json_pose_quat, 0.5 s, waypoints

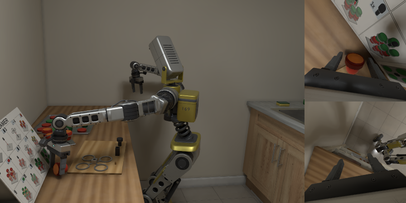R 377 -354 180, -9 -15 -98, -90 44 2, 72. L 399 671 34, 6 12 -99, 90 -44 0, 74. Base. Camera -250 1559 607, 25 -94 -24, -96 -27 4
{"right": {"position": [0.377, -0.354, 0.180], "rotation": [0.078, 0.529, -0.844, 0.039], "gripper": 0.072}, "left": {"position": [0.399, 0.671, 0.034], "rotation": [0.035, -0.847, -0.528, -0.056], "gripper": 0.074}, "base": [0.000, 0.000, 0.000]}

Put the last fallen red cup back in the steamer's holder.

{"left": {"rotation": [0.034, -0.847, -0.528, -0.058], "gripper": 0.052}}
